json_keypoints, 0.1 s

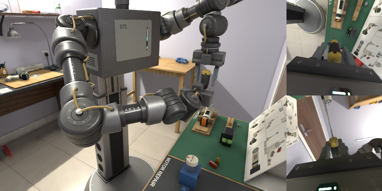R 442 95 1034, -21 98 -6, -98 -21 0, 26. L 441 100 1067, 0 -1 -100, 98 21 0, 56. Base. Camera 744 -547 1291, -65 65 -39, 70 71 1
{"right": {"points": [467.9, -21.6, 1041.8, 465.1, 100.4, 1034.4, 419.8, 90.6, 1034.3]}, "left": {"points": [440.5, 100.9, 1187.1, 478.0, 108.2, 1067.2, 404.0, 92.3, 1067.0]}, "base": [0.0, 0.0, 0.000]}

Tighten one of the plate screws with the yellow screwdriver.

{"right": {"points": [467.8, -21.6, 1041.9, 452.2, 97.5, 1034.5, 432.6, 93.3, 1034.5]}, "left": {"points": [441.2, 101.8, 1187.0, 459.1, 104.9, 1067.0, 424.2, 97.2, 1066.9]}}
